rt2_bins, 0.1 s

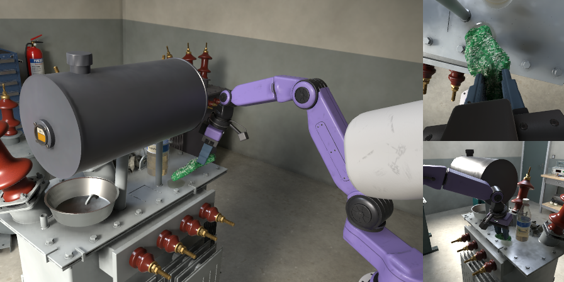R 622 -139 100, 28 12 -95, 40 -92 0, 27. Camera 29 696 577, 52 -77 -38, -81 -59 8

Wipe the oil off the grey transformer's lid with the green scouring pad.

0 128 128 128 128 128 128 190
